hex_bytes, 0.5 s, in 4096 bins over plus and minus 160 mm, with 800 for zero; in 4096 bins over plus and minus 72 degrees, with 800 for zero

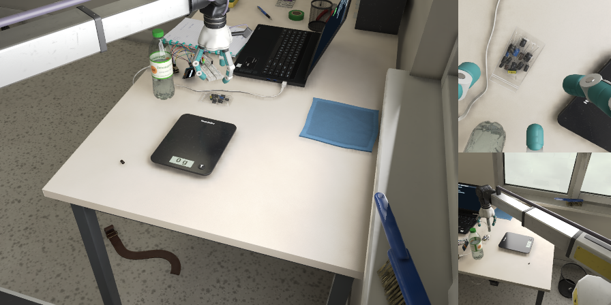R -33 689 1124, 0 100 0, -28 0 -96, 75, tips 0 -63 147, 33 19 148, -31 18 148. Camera 1544, 0 66 75, 100 -1 0

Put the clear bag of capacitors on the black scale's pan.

7FF80AA8080080080083C8008008007E17EF8008277E87FF
